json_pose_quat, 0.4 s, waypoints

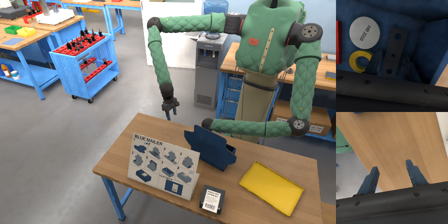R 720 -314 228, 0 16 -99, 100 0 0, 58. L 680 -72 18, 14 0 -99, 0 -100 0, 41. Base. Camera 1587 369 1212, -58 -48 -65, -61 79 -4
{"right": {"position": [0.720, -0.314, 0.228], "rotation": [0.057, -0.705, -0.705, -0.056], "gripper": 0.058}, "left": {"position": [0.680, -0.072, 0.018], "rotation": [0.001, 0.998, 0.002, 0.070], "gripper": 0.041}, "base": [0.000, 0.000, 0.000]}

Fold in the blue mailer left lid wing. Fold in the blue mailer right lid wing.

{"left": {"position": [0.675, -0.060, 0.123], "rotation": [0.004, 0.997, -0.029, 0.070]}}
